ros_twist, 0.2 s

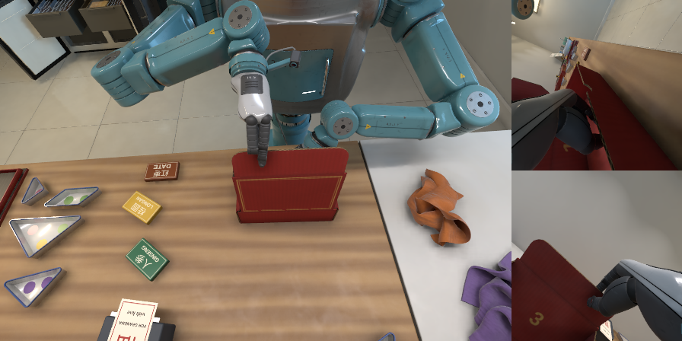R 550 -53 262, 49 5 -87, 87 10 49, 0, tips 15 42 123, 17 53 125, 7 43 67. L 475 4 17, 35 6 -93, -18 98 0, 7, tips 14 -31 123, 15 -64 124, 7 -43 72. Base. Camera 808 -10 633, -52 -11 -84, -10 99 -7

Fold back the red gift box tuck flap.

right_twist: {linear: {x: -0.045, y: -0.005, z: -0.043}, angular: {x: 0.08, y: -0.69, z: 0.00}}
right_gripper: {position: 0.000}
right_thumb: {thumb_x: 0.000, thumb_y: 0.000, thumb_z: 0.006}
right_index: {index_x: 0.000, index_y: 0.000, index_z: 0.000}
right_middle: {middle_x: 0.000, middle_y: 0.000, middle_z: -0.008}
left_twist: {linear: {x: 0.000, y: 0.000, z: 0.000}, angular: {x: 0.00, y: 0.00, z: 0.00}}
left_gripper: {position: 0.012}
left_thumb: {thumb_x: 0.000, thumb_y: 0.000, thumb_z: 0.000}
left_index: {index_x: 0.000, index_y: 0.000, index_z: 0.000}
left_middle: {middle_x: 0.000, middle_y: 0.000, middle_z: 0.000}
cmd_vel: {linear: {x: 0.000, y: 0.000}, angular: {z: 0.00}}
